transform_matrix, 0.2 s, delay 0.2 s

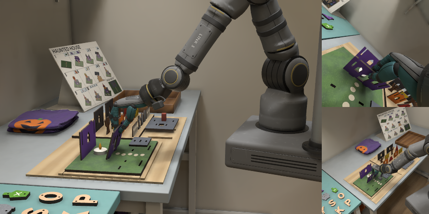R 466 247 94, 31 8 -95, 92 20 32, 0, tips 13 32 105, 18 43 106, 3 45 105. Base. Camera -111 1166 415, 42 -88 -23, -90 -43 -1
matrix: -0.216 0.924 0.314 0.466 0.976 0.200 0.084 0.247 0.015 0.325 -0.946 0.094; gripper: 0.000; thumb: 0.013 0.032 0.105; index: 0.018 0.043 0.106; middle: 0.003 0.045 0.105
base: 0.000 0.000 0.000

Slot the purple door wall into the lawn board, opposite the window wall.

matrix: -0.202 0.966 0.162 0.476 0.979 0.201 0.022 0.247 -0.011 0.163 -0.987 0.092; thumb: 0.014 0.040 0.102; index: 0.017 0.037 0.104; middle: 0.004 0.042 0.104
